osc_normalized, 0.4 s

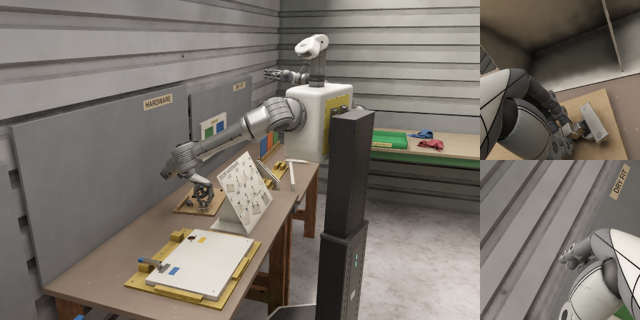R 535 -384 620, 63 77 11, 78 -62 -4, 104, tips 9 -10 133, 25 112 135, 7 113 135, -11 113 131. L 537 167 42, -5 5 -100, 71 70 0, 10, tips 16 -37 133, 26 -63 135, 7 -64 135, -11 -43 67. Base. Camera -648 1398 809, 59 -75 -31, -79 -61 0

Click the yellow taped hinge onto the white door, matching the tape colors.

[0.000, 0.000, 0.000, 0.000, 0.000, 0.000, -1.00, 0.000, 0.000, 0.000, 0.000, 0.000, 0.000, 0.000, 0.000, 0.000, 0.000, 0.000, 0.000, -0.002, 0.001, 0.062, 0.000, 0.000, 0.000, 1.00, 0.000, 0.017, 0.012, 0.002, -0.010, 0.007, 0.002, -0.011, 0.006, 0.000, -0.006, -0.024, 0.000, 0.000, 0.000]
